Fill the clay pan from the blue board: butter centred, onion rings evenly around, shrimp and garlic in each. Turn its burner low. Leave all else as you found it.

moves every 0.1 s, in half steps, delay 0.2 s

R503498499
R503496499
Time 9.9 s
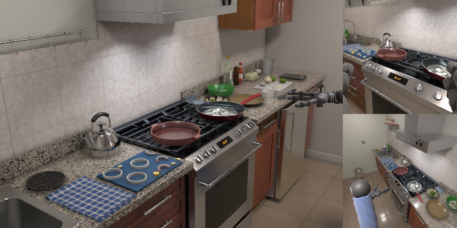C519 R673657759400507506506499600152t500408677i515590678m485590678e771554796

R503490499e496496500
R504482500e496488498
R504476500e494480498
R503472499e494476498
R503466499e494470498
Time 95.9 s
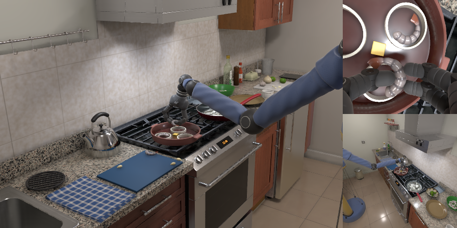C519 R502690764471596503409472531012t500482658i515515660m485516660e597650655

hold
R502494494502500501500
hold
R503498497
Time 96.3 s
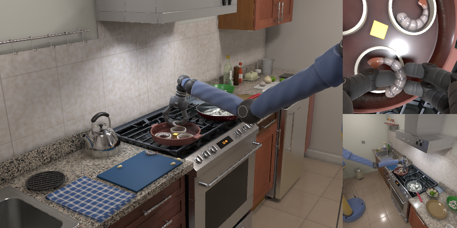C519 R503694770475597498407476527012t500482658i515515660m485516660e596640664

R507512499
R512522498
R510526496
R506524496
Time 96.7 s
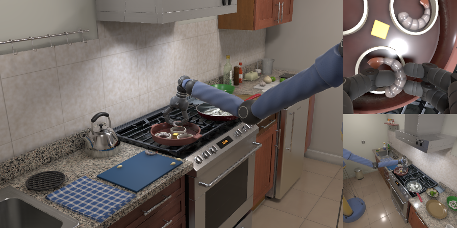C519 R503695770475597499407476527012t500482658i515515660m485516660e596641664

R503518497
R503510497
R503502497
hold
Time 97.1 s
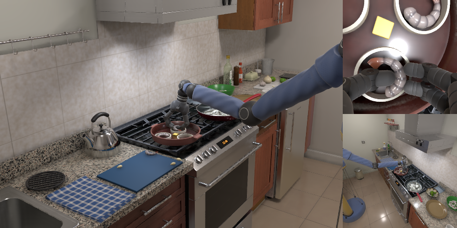C519 R504701770475597499407476527012t500482658i515515660m485516660e597643663

Rt500502500m500497499
hold
hold
hold
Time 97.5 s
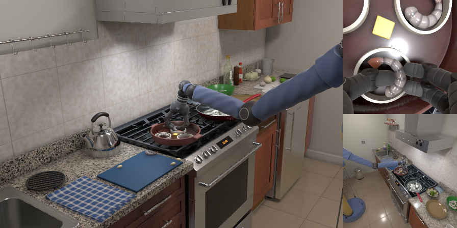C519 R504701770475597499407476527011t500481658i515515660m485516659e597643663

hold
R505494498
hold
hold
hold
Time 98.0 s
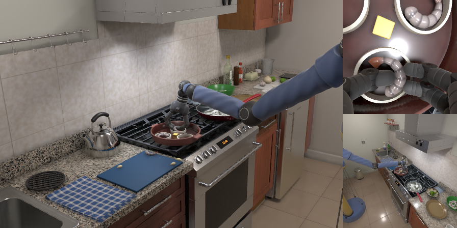C519 R504701770475597499407476527011t500481659i515514660m485516659e597643663

Rt500502500i500499500m500499500
Rt500500499i500499500m500499500
Rt500498500i500502500m500502500
Rt500497500i500503500m500503500
Rt500496500i500505500m500504500
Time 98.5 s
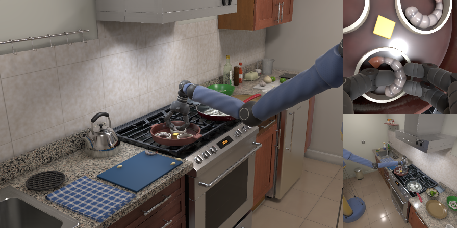C519 R504701770475597499407476527012t500481659i515515660m485516660e597643663

Ri500505500
Rt500499500m500502500
hold
R503484497m500501500
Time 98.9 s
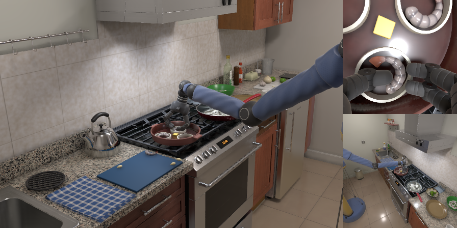C519 R504701770475597499407476527020t500477659i515520660m485520660e597643663

R502464496502498501500
R502444494507494503500
R501434492515486506500
R496440479519478508500
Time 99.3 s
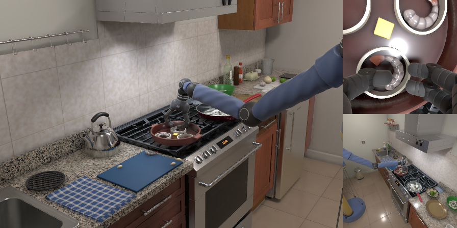C519 R504697770474597500407475525021t500477659i515521660m485520660e597643663

R485452462520472508500
R476470443518468503500
R469482433516466498500
R465490427513466494500
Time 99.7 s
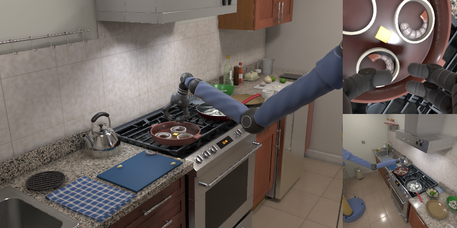C519 R502686765469595508405468505021t500477659i515521660m485521660e599650656

R461496421511464494500
R460496417510464496500
R460496413512464496500
R460496413513464494500
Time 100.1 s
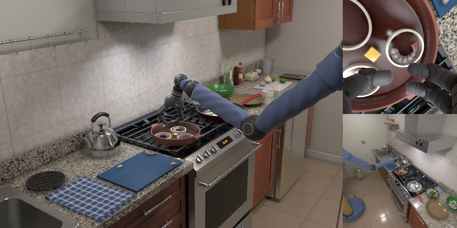C519 R494685749471595510406473478021t500477659i515521660m485521660e599655649

R459496414511464494500
R458494416510464496500
R459496414510464496500
R461498415511464494500
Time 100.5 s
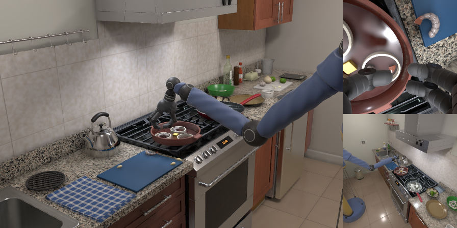C519 R485685731472595511415481452021t500477659i515521660m485521660e598659641

R465502421513464494500
R469510433509464493500
R473522444505466489500
R479530457500470485500
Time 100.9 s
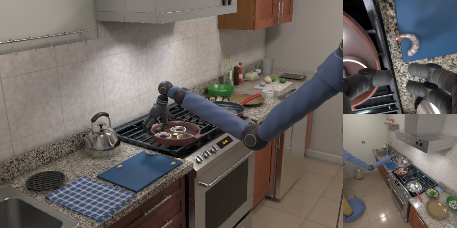C519 R476686714473595513430490429021t500477659i515521660m485521660e597661636

R483540467496472479500
R487548478493472475500
R492552484491474475500
R497542490493480480500
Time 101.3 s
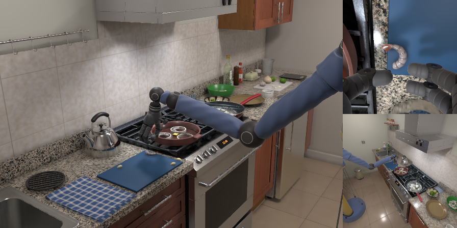C519 R472694706484598508446498416021t500477659i515521660m485521660e593658635

R502516496
hold
hold
hold
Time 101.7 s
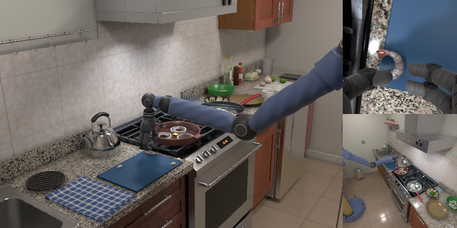C519 R471702704495600503456500410021t500477659i515521660m485521660e587650639

R502514501t500497500i500503500m500503500e501496509
R503534503
R506542502m500503500
R504532502
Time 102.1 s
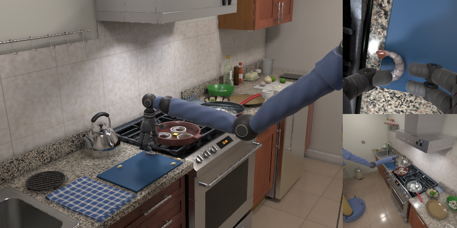C519 R471704704495600502456500410023t500476659i515522660m485522660e587651639

R503524499
R503514497
R503506497
hold
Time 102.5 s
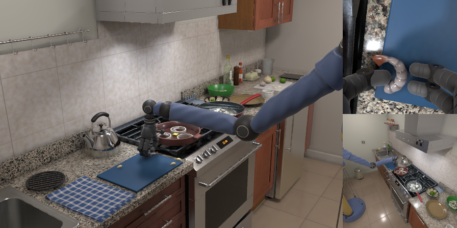C519 R471712705495600502456500410027t500475659i515524660m485524660e588652640

Ri500501500
hold
Rt500506500i500496500m500496500
Rm500495500
hold
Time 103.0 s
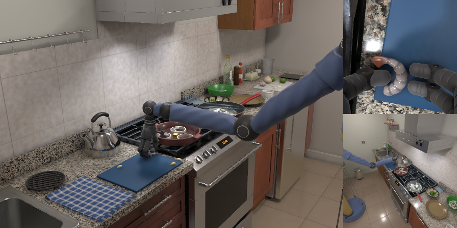C519 R471713705495600502456500410027t500475659i515524660m485524660e589652640

Rt500503500i500496501m500495500
Rt500502500i500496501m500495500
Rt500503500i500496501m500495500
Rt500498500i500495501m500500499
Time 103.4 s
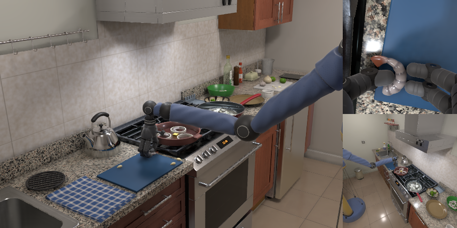C519 R471713705495600503456500410016t500481659i515519660m485518660e589652640

Ri500499500m500501499
Rt500501498m500498499
Rt500505498i500500499m500496499
Rt500504498i500499499
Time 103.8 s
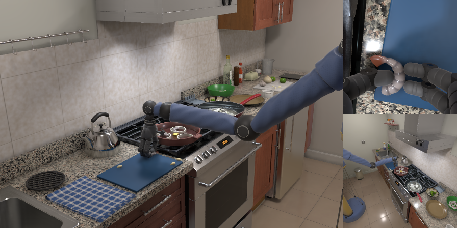C519 R471712705495600503456500410015t500479659i515515660m485517660e589652640

R503490497t500503499i500498499
R503480497
R503464499
R503450499501500503500
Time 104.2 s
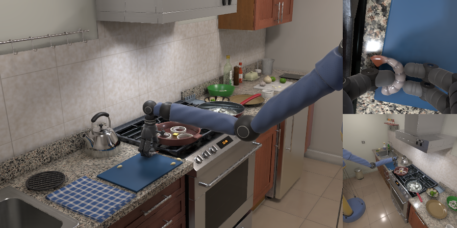C519 R471712705495600503456500410012t500481658i515516659m485516660e589652640

R507432499504504510500
R513420501505506519500
R525416508506508528500
R536418517507510531500
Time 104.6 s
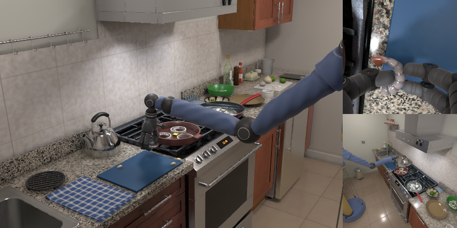C519 R472701706490599505455500411012t500481658i515515659m485516660e589654638

R560440533500512522500
R577460549492512510500
R588480559488512504500
R592492561487512499500
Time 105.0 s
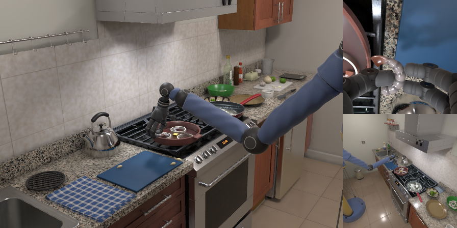C519 R481686711472596507449492415012t500481658i515515659m485516660e596663630

R593498559487510499500
R593498559487510499500
R588502555486512497500
R581512550485512494500
